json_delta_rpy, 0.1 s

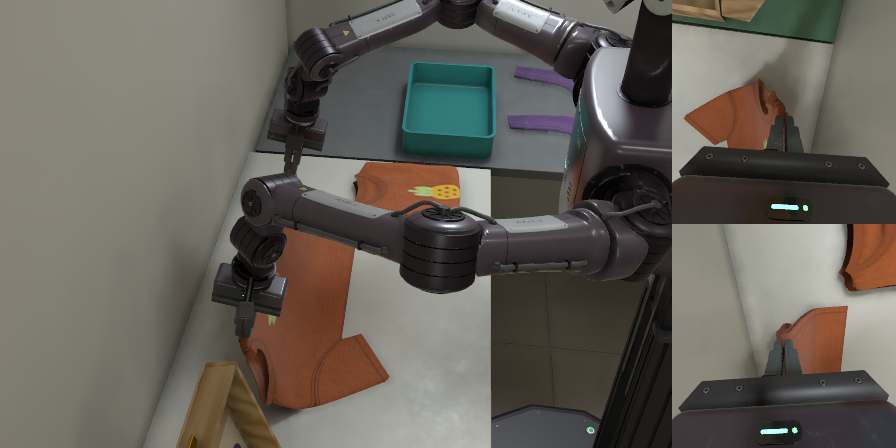R 657 -197 200, 19 1 -98, -98 -2 -19, 3. L 645 244 200, 19 1 -98, 98 2 19, 3. Base. Camera 328 1131 1245, 13 -74 -66, -99 -17 -1

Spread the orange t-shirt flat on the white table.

{"right": {"position": {"x": 3.0, "y": -0.4, "z": 13.2}, "rotation": {"roll": 0.1, "pitch": -1.0, "yaw": 0.0}, "grip": 0.00}, "left": {"position": {"x": 2.9, "y": 0.5, "z": 13.1}, "rotation": {"roll": -0.1, "pitch": -1.0, "yaw": 0.0}, "grip": 0.00}}
